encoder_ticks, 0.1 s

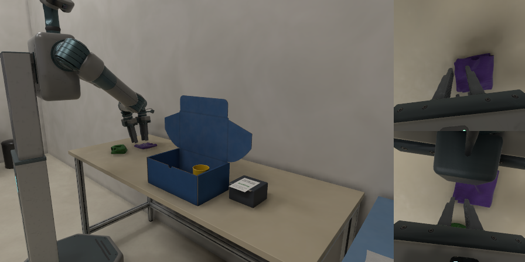R joints 54 -15 -90 63 43 -85 74, 534 213 42, 20 -6 -98, 14 -99 9, 26. L joints 70 37 -104 83 82 -57 -124, 621 227 41, 0 -14 -99, 13 -98 13, 34. Torso joints 877. Base. Camera -223 -1454 528, 60 76 -23, 78 -62 0
2666,1876,1022,2769,2536,1080,2886,26,2847,2467,861,2990,2975,1405,641,34,877,0,0,2048

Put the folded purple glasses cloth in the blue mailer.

2675,1920,1051,2846,2563,1083,2898,26,2881,2470,844,3005,2956,1354,667,34,878,0,0,2048
